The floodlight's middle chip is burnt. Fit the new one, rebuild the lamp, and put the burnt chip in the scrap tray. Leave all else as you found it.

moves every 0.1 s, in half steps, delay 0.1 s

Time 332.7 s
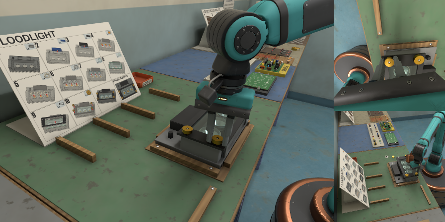C528 R528574357500600500419500558024

R503496501500612500500
R503496501500566500500
hold
hold
hold
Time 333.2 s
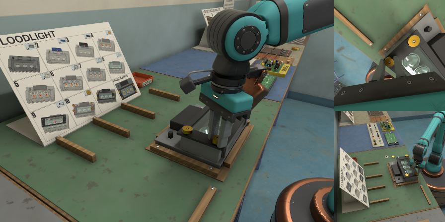C528 R528574357500600500456500590024

hold
R503496501500494500510
R503496501500482500508
R503496501500442500500
R504498499500402500500
R504498499500372500500
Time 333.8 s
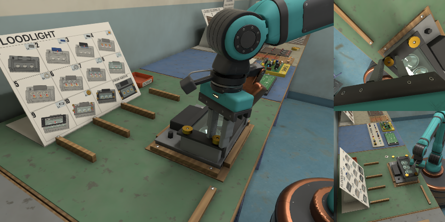C528 R528574357500600500447500585032

R504498499500360500500
R502498499501356502500
R502498499501356502500
R502498499501356502500
R502496499500356500500
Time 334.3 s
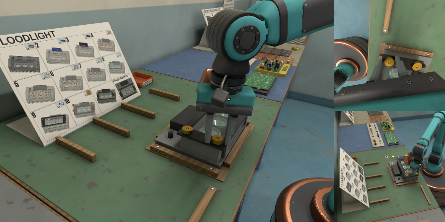C528 R528574357500600500400500493032

R502496499500356500500
R503496501500356500500
R504498501501356502500
R504498501501356502500
R504498499498356501500
